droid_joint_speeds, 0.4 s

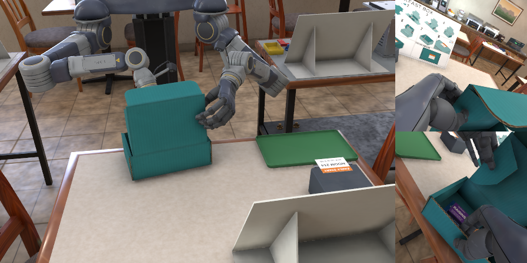R joints 24 83 -89 111 51 -75 62, 440 14 807, 0 0 -100, 89 46 0, 0, tips 16 40 124, 20 53 125, 5 50 125, -12 46 121, -27 49 109. L joints 58 53 -68 110 53 -51 77, 556 111 917, 28 -84 -47, -95 -31 -1, 8, tips 15 -36 122, 21 -59 124, 4 -61 124, -12 -70 121, -27 -61 109. Torso joints 410. Base. Camera 1527 30 1428, -86 7 -50, 10 99 -4

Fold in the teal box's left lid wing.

[0.00, 0.00, 0.00, 0.00, 0.00, 0.00, 0.00, 1.00, 0.000, 0.000, 0.000, 0.000, 0.000, 0.000, 0.000, 0.000, 0.000, 0.000, 0.000, 0.000, 0.000, 0.000, 0.000, -0.01, 0.00, 0.00, 0.00, -0.01, 0.00, 0.01, 1.00, 0.001, -0.017, -0.006, -0.001, 0.012, -0.004, -0.001, 0.014, -0.005, 0.000, 0.007, 0.002, 0.000, 0.010, 0.000, 0.000, 0.000, 0.000, 0.000]
